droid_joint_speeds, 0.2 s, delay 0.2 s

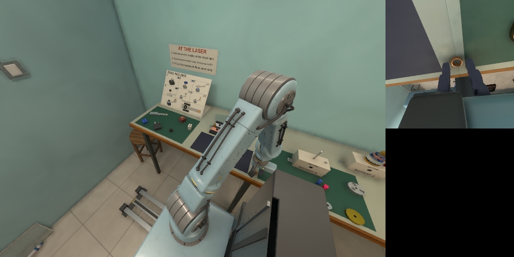R joints 112 31 -8 126 3 28 -45, -131 -353 22, 0 1 -100, -100 1 0, 28. Torso joints 505. Base. Camera -20 112 648, 36 -64 -68, -87 -49 0

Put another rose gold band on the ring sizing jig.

[0.00, 0.01, 0.00, 0.00, 0.01, -0.01, 0.00, 0.61, 0.000, 0.000, 0.000, 0.00]
